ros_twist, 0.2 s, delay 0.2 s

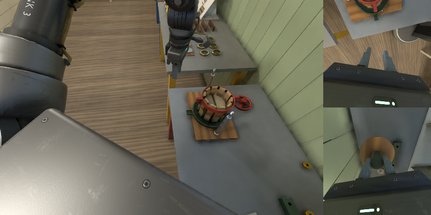R 158 -646 173, 14 4 -99, -71 70 -8, 33. L 519 181 312, 0 -1 -100, -99 -10 0, 34. Base. Camera 114 33 682, 50 27 -82, 47 -88 0

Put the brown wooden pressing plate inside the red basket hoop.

right_twist: {linear: {x: 0.223, y: 0.133, z: 0.064}, angular: {x: 0.01, y: -0.23, z: 0.45}}
right_gripper: {position: 0.000}
left_twist: {linear: {x: 0.000, y: 0.000, z: 0.000}, angular: {x: 0.00, y: 0.00, z: 0.00}}
left_gripper: {position: 0.034}
cmd_vel: {linear: {x: 0.000, y: 0.000}, angular: {z: 0.00}}
